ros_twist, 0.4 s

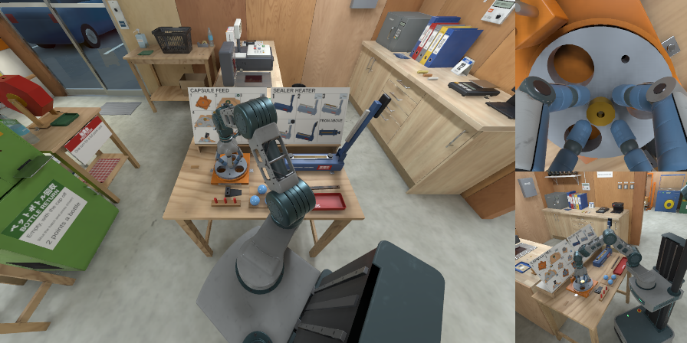R 492 -301 71, 0 0 -100, -76 65 0, 40, tips 0 -29 157, 29 0 158, 0 29 158, -29 0 157. Base. Head -52 50. Camera -13 102 745, 40 -50 -77, -78 -62 0

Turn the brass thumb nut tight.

twist: {linear: {x: 0.000, y: 0.001, z: 0.000}, angular: {x: 0.00, y: 0.00, z: 0.07}}
gripper: {position: 0.038}
thumb: {thumb_x: 0.000, thumb_y: 0.003, thumb_z: 0.001}
index: {index_x: -0.008, index_y: 0.000, index_z: 0.000}
middle: {middle_x: 0.000, middle_y: -0.008, middle_z: 0.000}
ring: {ring_x: 0.004, ring_y: 0.000, ring_z: 0.001}
cmd_vel: {linear: {x: 0.000, y: 0.000}, angular: {z: 0.000}}
head: {pan: 0.00, tilt: 0.00}
